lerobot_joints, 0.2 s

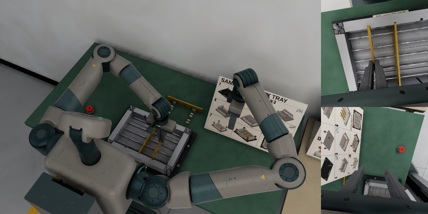R joints 118 63 -93 111 -70 105 -40, 504 -380 327, 0 0 -100, -100 0 0, 60. L joints 98 4 -104 115 -87 74 110, 414 -82 90, -2 0 -100, 1 100 0, 5. Torso joints 671. Base. Camera -267 -461 1455, 51 28 -81, 44 -90 -3
{"right_j1.pos": 117.6, "right_j2.pos": 62.8, "right_j3.pos": -93.2, "right_j4.pos": 110.7, "right_j5.pos": -70.3, "right_j6.pos": 105.1, "right_j7.pos": -39.8, "right_grip.pos": 47, "left_j1.pos": 97.9, "left_j2.pos": 3.8, "left_j3.pos": -103.6, "left_j4.pos": 115.1, "left_j5.pos": -87.4, "left_j6.pos": 74.5, "left_j7.pos": 109.6, "left_grip.pos": 4, "t1.pos": 671.0, "forward.pos": 0.0, "left.pos": 0.0, "turn_left.pos": 0.0}

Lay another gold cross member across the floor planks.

{"right_j1.pos": 117.6, "right_j2.pos": 62.8, "right_j3.pos": -93.2, "right_j4.pos": 110.7, "right_j5.pos": -70.3, "right_j6.pos": 105.1, "right_j7.pos": -39.8, "right_grip.pos": 47, "left_j1.pos": 97.9, "left_j2.pos": 3.4, "left_j3.pos": -104.2, "left_j4.pos": 115.9, "left_j5.pos": -89.2, "left_j6.pos": 74.3, "left_j7.pos": 111.1, "left_grip.pos": 0, "t1.pos": 671.1, "forward.pos": 0.1, "left.pos": 0.0, "turn_left.pos": 0.0}
